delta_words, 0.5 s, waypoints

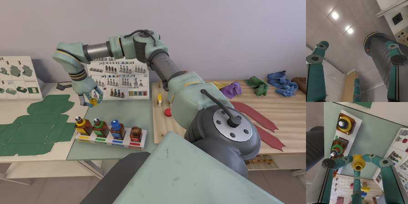R -296 442 406, 0 100 0, 23 0 97, 29, tips 0 -20 146, 21 12 146, -20 11 146. L -483 310 -246, 0 100 0, 14 0 99, 142, tips 0 82 147, 71 -41 147, -71 -41 147. Base. Head -52 47. Camera 659, 0 74 68, 100 0 0

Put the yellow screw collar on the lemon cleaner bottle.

R left 70 down 18 near 62 ccw 53 close 15t500510496i483492492m516494493 L right 0 B500500500 E501500
